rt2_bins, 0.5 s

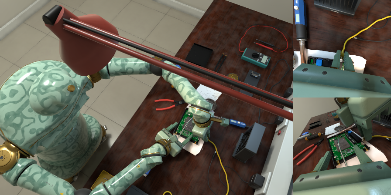R 686 233 25, 24 90 -37, 97 -25 1, 74. L 787 262 27, 35 -1 -94, -2 -100 1, 12. Camera 743 -168 968, -26 43 -87, 86 51 0

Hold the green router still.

0 128 128 128 128 128 128 84 125 129 130 128 115 138 255
